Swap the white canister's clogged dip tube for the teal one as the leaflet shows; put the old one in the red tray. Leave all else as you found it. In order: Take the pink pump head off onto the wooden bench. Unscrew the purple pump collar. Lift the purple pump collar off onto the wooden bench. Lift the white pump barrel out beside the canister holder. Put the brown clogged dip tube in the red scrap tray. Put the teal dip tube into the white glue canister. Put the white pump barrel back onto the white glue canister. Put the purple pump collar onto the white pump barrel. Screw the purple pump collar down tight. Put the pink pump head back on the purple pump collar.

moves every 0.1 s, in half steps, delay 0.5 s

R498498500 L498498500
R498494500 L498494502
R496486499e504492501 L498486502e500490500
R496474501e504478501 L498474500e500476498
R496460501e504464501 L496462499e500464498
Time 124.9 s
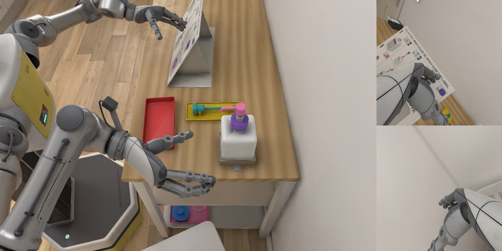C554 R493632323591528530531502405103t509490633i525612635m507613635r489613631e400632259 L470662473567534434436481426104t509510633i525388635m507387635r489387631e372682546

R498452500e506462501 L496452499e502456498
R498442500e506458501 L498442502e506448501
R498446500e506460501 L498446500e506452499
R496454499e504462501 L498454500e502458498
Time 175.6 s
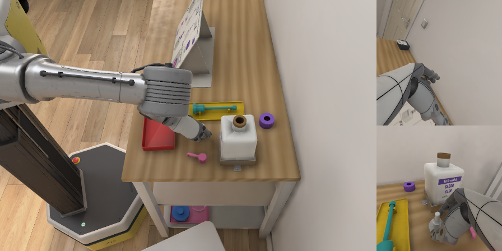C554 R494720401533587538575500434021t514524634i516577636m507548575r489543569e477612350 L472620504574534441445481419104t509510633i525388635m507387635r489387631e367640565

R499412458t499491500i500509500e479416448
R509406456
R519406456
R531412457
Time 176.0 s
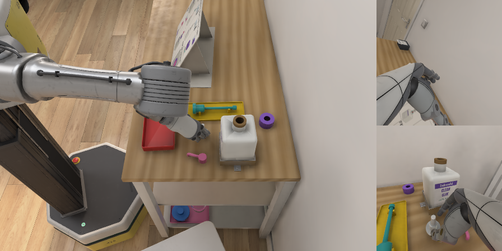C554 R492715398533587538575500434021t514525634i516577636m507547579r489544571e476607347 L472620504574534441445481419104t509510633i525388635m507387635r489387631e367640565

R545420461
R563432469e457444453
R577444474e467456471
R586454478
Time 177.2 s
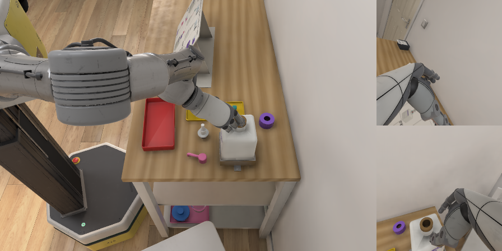C554 R517673379532587538575501434035t513515634i516586636m507547580r489544571e458571318 L472620504574534441445481419104t509510633i525388635m507387635r489387631e366640565

R504516508
R510530514
R514542518t501503500i500498500
R516548520t501506500i500495500e535532545
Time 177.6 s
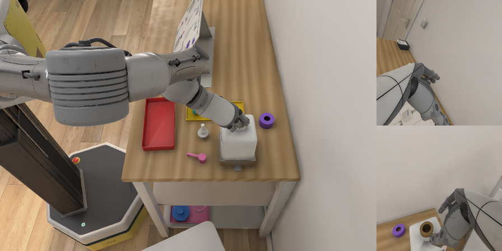C554 R519672378533587538575500434035t513515634i516586636m507547580r489544571e457571318 L472620504574534441445481419104t509510633i525388635m507387635r489387631e366640565

R516544520500500498500i500495500
R510530514i500494500
R504518508t501502500i500494500
Rt501502500i500494500
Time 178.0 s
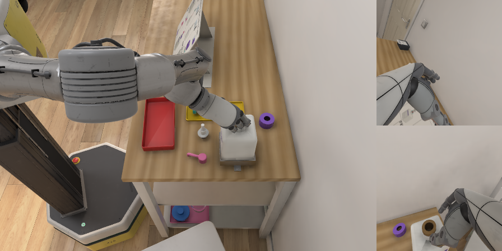C554 R520677380533587538575500434035t513515634i516586636m507547580r489544571e460573321 L472620504574534442445481419104t509510633i525388635m507387635r489387631e366640565

Rt501503500i500494500
Rt500499500i500494500
Rt501507499i501492498m500500499
Rt501516497i502485496m500500496r500500497
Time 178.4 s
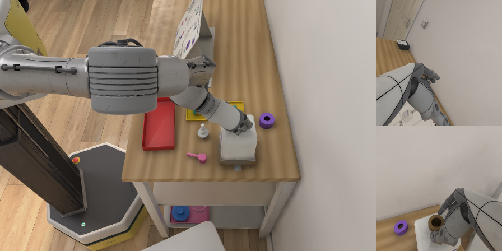C554 R524685384533587537575500434026t514521634i516580636m507547580r489544571e466579328 L472620504574534442445481419104t509510633i525388635m507387635r489387631e367640565

Rt502524495i503480494
Rt502523495m500500497r500500497
Rt502524495i502479494m500500497r500500497
R498496500t502523495m500500497r500500497
R498486500t502523495m500500497r500500497
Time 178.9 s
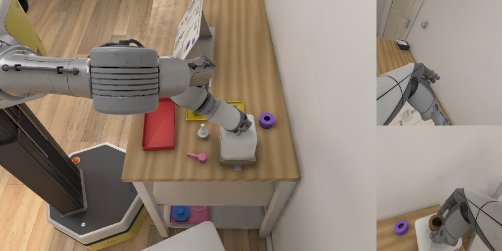C554 R524686384533587537575500434024t514521634i516574636m507547580r489544571e466580328 L472620504574534442445481419104t509510633i525388635m507387635r489387631e366640565

R498470498t502523494m500500497r500501497
R498442498t502523494m500500497r500501497
R498418500t502523494m500500497r500501497e474450485
R498404500t502522494m500500497e468444483
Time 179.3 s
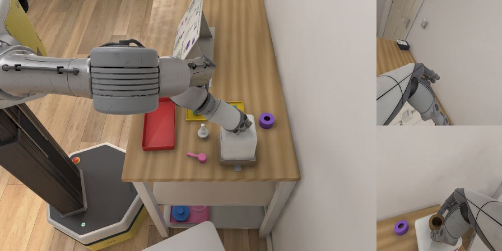C554 R524686384533587537575500434021t514523634i517574635m507548576r489544567e466580328 L472620504574534441445481419104t509510633i525388635m507387635r489387631e366640565

R498398500t502522494m500501497r500501498e464448479
R498396500t502522494e461452477
R498398500t501522494r499502499e463456477
R498400500t501522495e464462479
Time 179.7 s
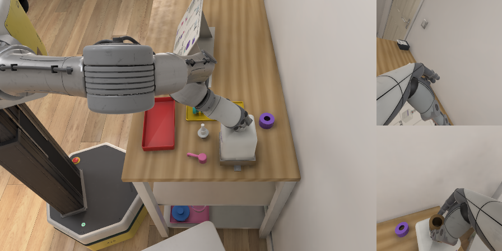C554 R524680384533587537575500434021t514523634i516574635m507548571r489544563e464576326 L472620504574534441445481419104t509510633i525388635m507387635r489387631e366640565

R494404502t501522495e468466483
R480430510494496504500t501522495
R466460521488490508500t501522494
R447500535482484510500t501522494
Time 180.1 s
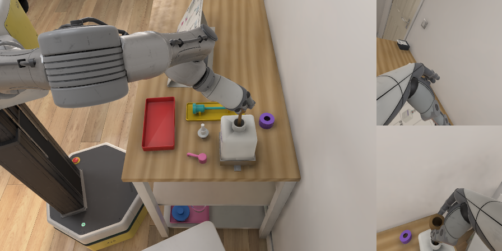C554 R524659384534586537575500434022t514523634i516574635m507548568r489546560e456565321 L472620504574534441445481419104t509510633i525388635m507387635r489387631e366640565

R431528547478480512500t501522494
R421544554474478515500t501522495
R417548554472476517500t501522495e532486575
R417550554474476517500t501522495e532488583
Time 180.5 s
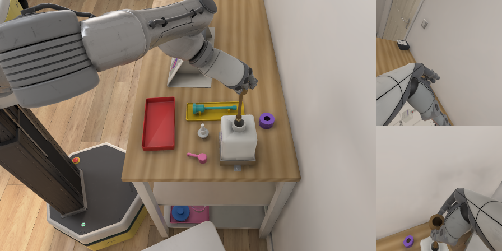C554 R522641385532587537576499435022t514523634i516574635m507549568r488547560e449557317 L472620504574534441445481419104t509510633i525388635m507387635r489387631e366640565

R419552552474478517500t500522494
R419554552472478515500t500522494
R421556552472476513500t500522494
R421558552472476511500t500522495
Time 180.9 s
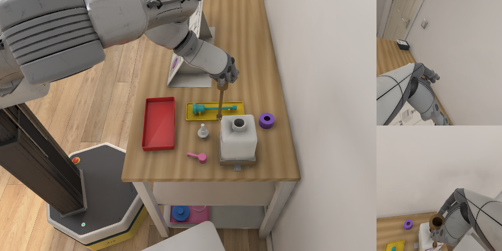C554 R509645393520594526584497445022t514523634i516574635m507549568r488547560e451554325 L472620504574534442445481419104t509510633i525388635m507387635r489387631e366640565

R423562550470478509500t500522495e529522631
R423564550470478509500t500522495e521530640
R423564550470476507500t500522494i504478493
R423564548472476507500t500522494
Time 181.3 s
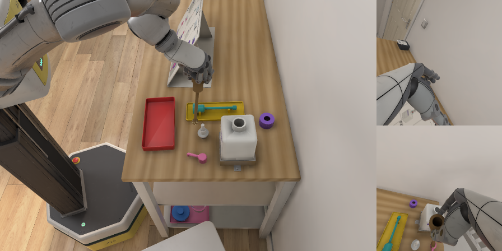C554 R492657404507599509592498460022t514523634i516574635m507549568r488547560e458552343 L472620504574534442445481419104t509510633i525388635m507387635r489387631e367640565

R423566546472478507500t500522494
R427564544472478507500t500522495
R433558541474480505500t500522495i503479494
R449544531480484504500t500523495
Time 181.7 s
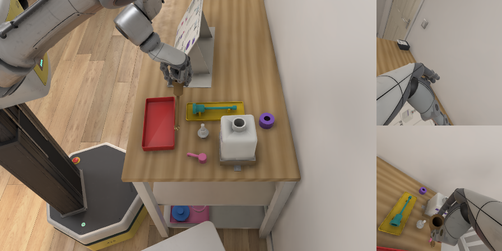C554 R476670414500599488597497477022t514523634i516574635m507549568r488547560e464556370 L472620504574534442445481419104t509510633i525388635m507387635r489387631e367640565

R464528519488490502500t500523495
R484512506t500523495
Rt500523494
Rt500522494
